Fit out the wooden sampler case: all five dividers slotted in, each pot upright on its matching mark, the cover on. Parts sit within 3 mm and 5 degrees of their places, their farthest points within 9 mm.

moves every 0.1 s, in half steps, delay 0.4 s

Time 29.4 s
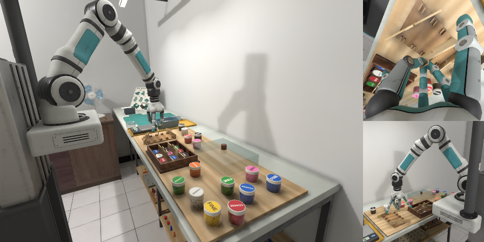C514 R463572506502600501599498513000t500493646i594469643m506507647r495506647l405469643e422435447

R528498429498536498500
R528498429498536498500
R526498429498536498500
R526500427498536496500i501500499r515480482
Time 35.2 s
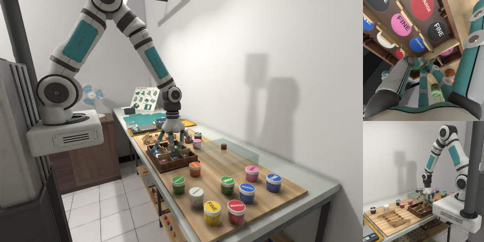C514 R489583436500600492542493410000t500493645i612463630m506507648r495507647l405469643e439434423

R498512500
R498512500
R498510498
hold
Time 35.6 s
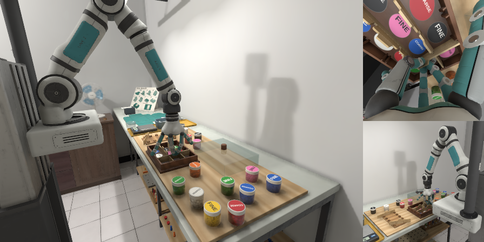C514 R489585436501600492542492410000t500493645i612463630m506507648r495507647l405469643e440435423

hold
R498504498t500519487i501500499m488487489r514481483
R498500498t500508495i500500499m496494496r505491494l498499499
R498500498t500499500i500500501m501500500r499500500l499500500
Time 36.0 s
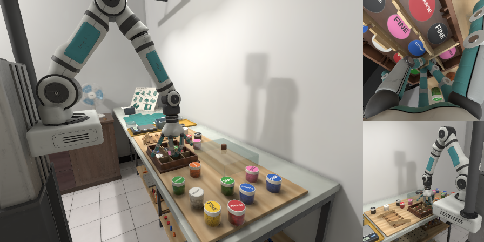C514 R489586437501600492542492410000t500494645i612463630m506507648r495507647l405469643e441435424

R498500498m502500500r498500500
Rm502500500
Rt500500499m501500499r499500499
Rt500498500m501502499r498502499l496498497
R498496498t500493500m503505499r496505499l492497495
